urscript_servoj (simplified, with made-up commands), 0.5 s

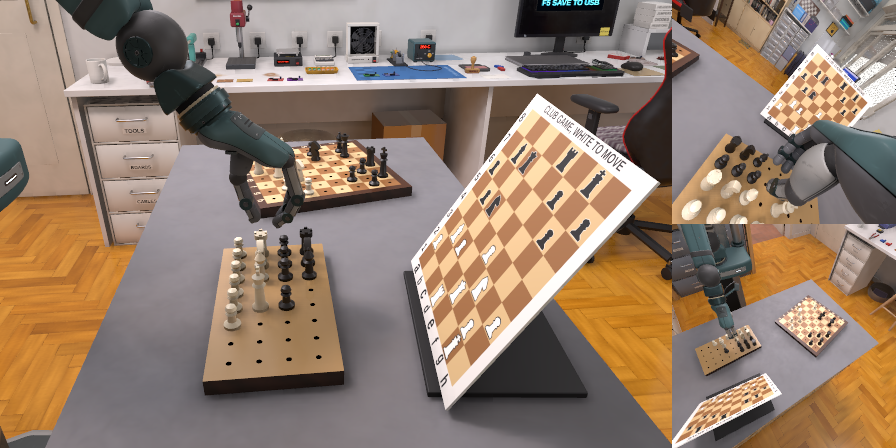R joints 7 17 119 6 1, 579 -48 971, 0 1 -100, 99 -13 0, 18, tips 15 30 124, 24 63 125, 6 63 125. Torso joints 615. Camera 675 -660 1274, -1 89 -46, 100 1 0
servoj([0.1212, 0.3031, 2.0838, 0.1090, 0.0115])
rq_move(208)
set_thumb([0.015, 0.030, 0.124])
set_index([0.024, 0.063, 0.125])
set_middle([0.006, 0.063, 0.125])
set_torso([0.615])

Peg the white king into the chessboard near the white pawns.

servoj([0.2486, 0.3392, 2.0828, 0.0715, -0.0009])
rq_move(207)
set_thumb([0.015, 0.031, 0.124])
set_index([0.024, 0.064, 0.125])
set_middle([0.007, 0.063, 0.125])
